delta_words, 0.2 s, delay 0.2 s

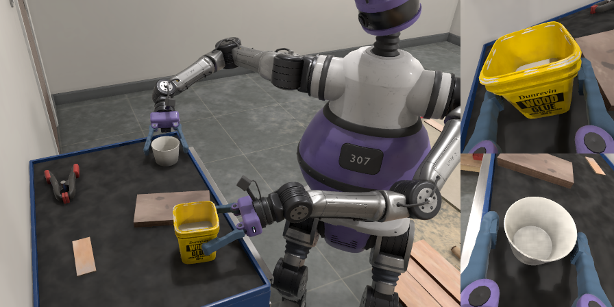R -188 692 1052, 11 46 -88, -99 0 -13, 100. L -54 666 687, -96 24 -17, -17 0 99, 100. Camera 729, 0 56 83, 100 0 0

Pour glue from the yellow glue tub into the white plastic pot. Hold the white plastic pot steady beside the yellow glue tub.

R left 1 close 27 L left 1 down 1 near 1 close 28
